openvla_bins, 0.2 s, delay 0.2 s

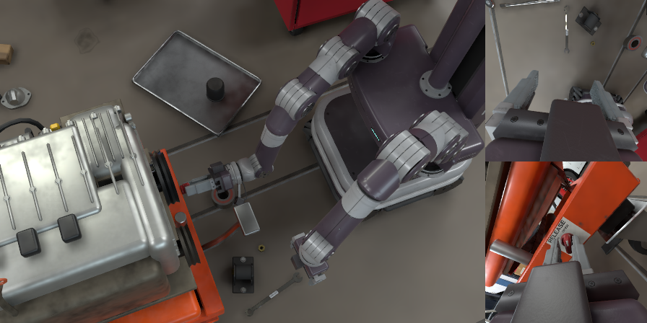R -156 79 1724, -94 31 -16, -26 -31 91, 23. L 161 263 1535, -5 34 94, -41 -86 29, 94. Camera 1923, 2 -40 -91

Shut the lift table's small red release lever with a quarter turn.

128 128 128 128 128 128 0 128 128 128 128 128 128 255
